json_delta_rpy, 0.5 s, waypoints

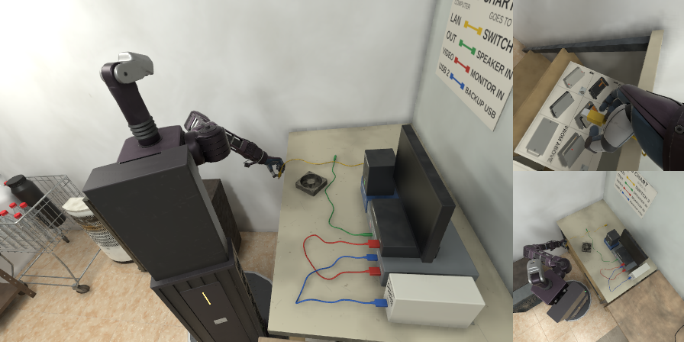R 326 -398 807, -61 -31 -72, 63 -75 -21, 17, tips 14 19 90, 14 60 91, 5 37 63, -8 34 55, -18 33 50. Base. Camera -642 -239 1632, 79 -4 -62, -19 -97 -18

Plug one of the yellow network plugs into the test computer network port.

{"arm": {"position": {"x": -0.4, "y": -2.0, "z": 0.0}, "rotation": {"roll": -0.9, "pitch": 0.0, "yaw": 0.0}, "grip": 0.11, "thumb": {"thumb_x": 1.0, "thumb_y": 5.0, "thumb_z": 0.0}, "index": {"index_x": 0.7, "index_y": -8.3, "index_z": 0.1}, "middle": {"middle_x": 0.9, "middle_y": -0.7, "middle_z": -0.6}, "ring": {"ring_x": 0.0, "ring_y": 0.0, "ring_z": -0.3}, "little": {"little_x": -0.1, "little_y": 0.0, "little_z": -0.6}}, "base": {"forward": -0.1, "left": -0.2, "turn_left": 0.0}}
